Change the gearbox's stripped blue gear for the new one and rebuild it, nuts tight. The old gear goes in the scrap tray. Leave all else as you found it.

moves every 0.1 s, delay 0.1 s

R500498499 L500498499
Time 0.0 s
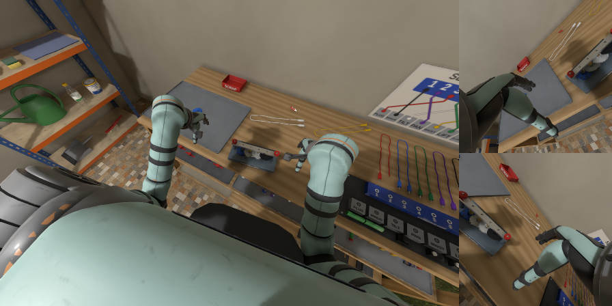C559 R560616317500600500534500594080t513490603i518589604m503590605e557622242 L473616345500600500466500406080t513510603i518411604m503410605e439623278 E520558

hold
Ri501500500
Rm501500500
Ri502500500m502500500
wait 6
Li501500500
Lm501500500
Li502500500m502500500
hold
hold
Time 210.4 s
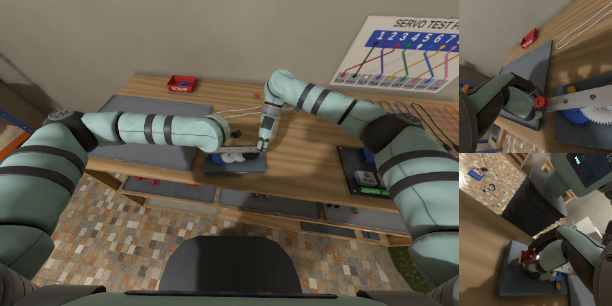C556 R531613335501600500459500409020t513521605i520554606m505554606e585562303 L479613333500600500555500416020t513478605i521445606m506444606e419562305 E501548

Rt501519494i499491497m500494496 Lt501486496i498509497m499507497
Rt501514496i499493498m500495498 Lt502481494i498511496m499509496
Lt502482494
Rm500494498 Lt502482494i498511496m500510496
Rt501514496
Ri499492498
R500499497
Rt501515495
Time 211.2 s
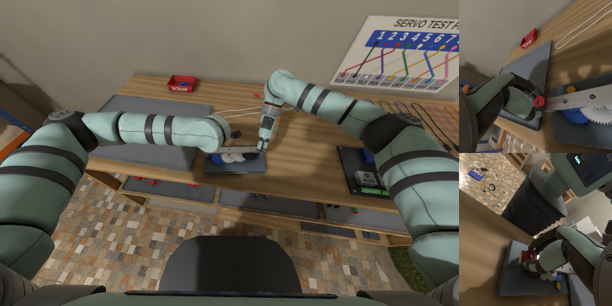C556 R531613335501600500459500409018t513523604i521554606m505554605e585562303 L479613333500600500555500416018t512476604i520446605m505445605e418562304 E501548

Rt501517494i498492497m500493497
Rt502519494i498491497
Rm500493497
R500498498500507500500 L500498498500506500500
R500498498500527500500 L500499498500527500500
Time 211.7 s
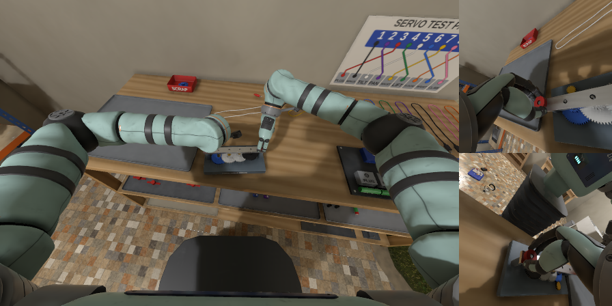C556 R531613334501600500455500411018t513523604i520553605m505554605e586562302 L479613333500600500551500414018t513476604i520446605m505445605e418563304 E501548

R500499498500545500500 L500499498500545499500
R500499499501553501500 L499499498500552499500e459515474
R500499499501554501500 L500499498501554500500
R501499499500554501500 L500499498501555499500
R501499499500554501500 L500499498500555499500
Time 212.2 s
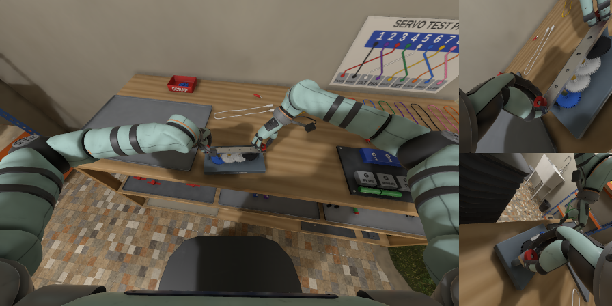C556 R531613335502600499401501486018t512523604i520553605m505554605e606565291 L479613333499600500460499408018t513476604i520446605m505445605e398569292 E501548

R501499499501554501500 L499499498500554499500
R501499498501554501500 L499499499500554499500
R500499498500554501500 L500499500500554499500
R500499498500554500500 L500499500499553499500
R500499498501554500500 L500499499499553499500
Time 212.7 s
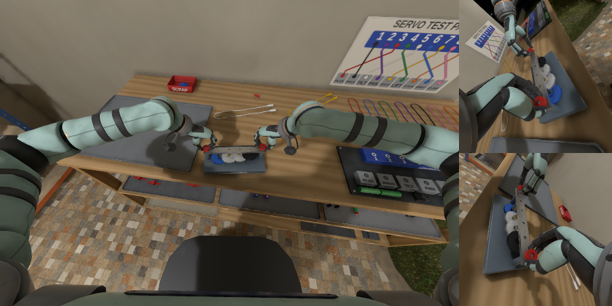C556 R531613335501600498437502577018t511525604i521554606m505556605e613560287 L479613333499600500401499487018t513476604i520446605m505445605e396565292 E501548

R500499499501554501500t505516495i498489497m500490497 L500499499499554499500
R500499499501554500500 L501498499500554500500t500483495
R500499499501554499500 L501498499500554500500
R500499498501554499500 L501498499499554500500
R499498499501547499500t501511497i498493498m500494498 L501498499500547500500t500488496i499507498m500506498
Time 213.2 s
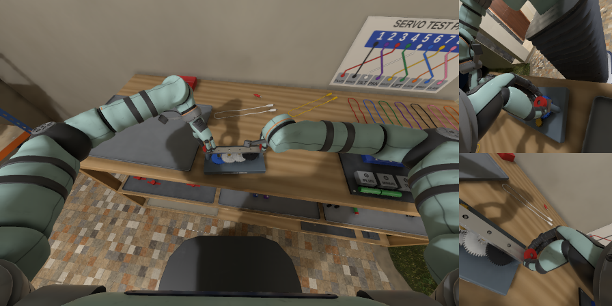C556 R531614335499600499534501594018t515524604i521555606m505554605e597563297 L479613333501600499438501579018t512477604i520446605m505446605e416566303 E501548

R499497499501527499500t500503499i500498499m500499499 L501497499500526501500t501497500i500501500m500501500
R500496498t499500500i500501500m500501500 L501496498500508501500t501500500i500499500m500499500
Rt500499500i500502500m500502500 Lt500501500i500498500m500498500
R500497499500493499500t500499500i500502500m500502500 L500497499501494501500t500501500i500498500m500498500
R500498499499473500500t500498500i500503500m500503500 L500498499500473501500t499502500i500497500m500497500
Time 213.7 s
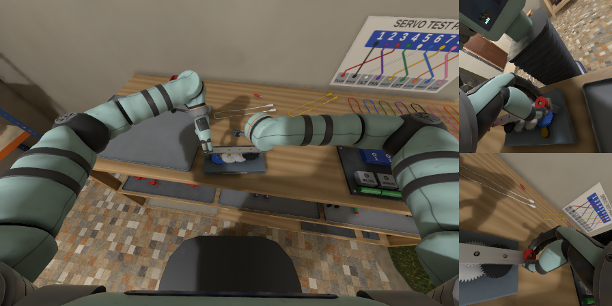C556 R531613335500600500551500586022t514521605i521557606m505557605e592561300 L479613333500600500455500589023t513479605i520444605m505444605e420564304 E501548

R500499498499455500500t500494500i500507500m500506500e535516476 L500499498500454500500t500505500i500494500m500494500
R500499498500447500500i499506500 L500499498500447500500m500495500
R500498498501446501500t499496500i499504500m500503500 L499498499500446500500
R500498499501446501500t499499500 L499498500501446499500t500501500
R501499500500445501500i500499500 L499499500501446499500
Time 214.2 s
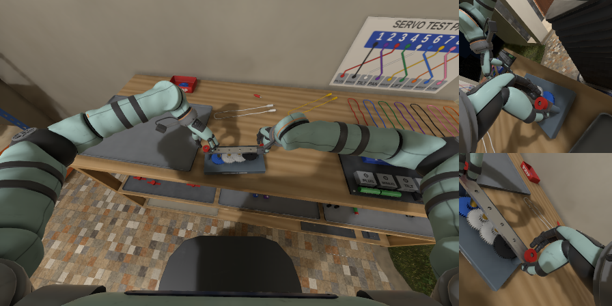C556 R531613335501600499460501592033t513516605i520563606m505562605e610564288 L479613334499600500401499514033t513484605i520438605m505438605e400566294 E501548

R501499500500445501500 L500499499500446499500
R501497501500446502500 L500499498500446499500
R500497501500447502500 L500499498501447499500
R500498500500447501500 L501498498501446499500
R499498500499446501500 L501498499501446499500
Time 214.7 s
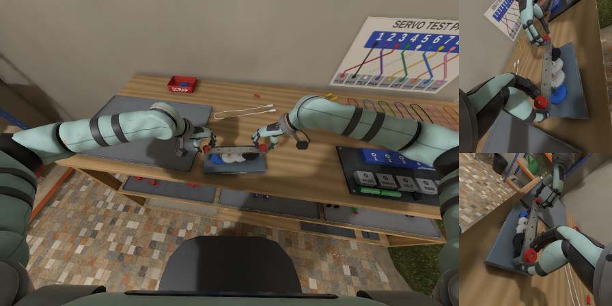C556 R531613335502600500401502513033t513517605i520562606m505562605e610562289 L479613333499600499437499423033t513484605i520438605m505438605e394564291 E501548

R499498499499446501500 L501498500501446500500
R499498499499446501500 L500498500501445501500
R499498499500446500500t500504500i500494500m500496500 L500497499501446501500t500495500i500504500m500504500
R499498499500446500500t500505500i500493500m500495500 L501497499501446501500t500494500i500505500m500505500
R499498499500453499500t500505500i500493500m500495500 L501497499502453502500t500494500i500505500m500505500
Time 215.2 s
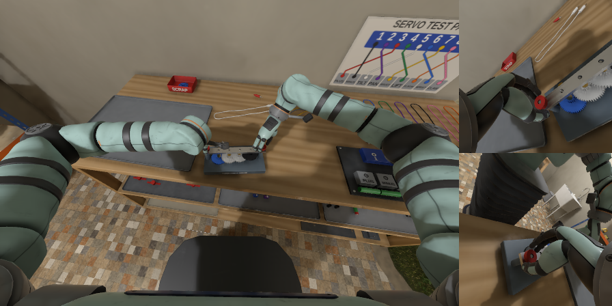C556 R531613335500600500438500421027t513519605i520558606m505559605e591564301 L479613333501600499534498406027t513481605i520441605m505441605e412565302 E501548

R499499499500473499500t500505500i500492499m500494500 L501498499502474502500t500494500i500505500m500505500
Rt500504500i500492499m500494500 L500499499t500495500i500505500m500505500
R500499498t500499500i499498499m500497500 L500499499500498501500t500500499i500503500m500505500
Rt500506499i499496499m500498499 Lt501494498i499503499m500502499
Rt501515496i498493498m500496498 L500500499500500500500t501487496i499506498m500505497
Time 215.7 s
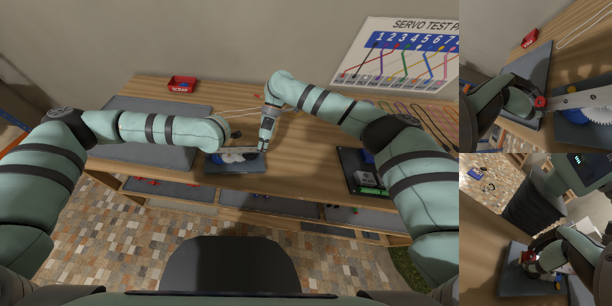C556 R531613335500600500458500409021t513520605i520554606m505555606e585563303 L479613334500600500555500417021t513478605i521444606m505445606e419560305 E501548

R500499499t502521493i498490497m499493496 Lt502480494i498509497m499508496
Ri498489496m499492496
Rt501520493i498488496m499491496 Li498509497m500508497
R499499499500507500500t501519494m500491497 L500498499500507500500
R499499499500527500500 L499499499500527500500
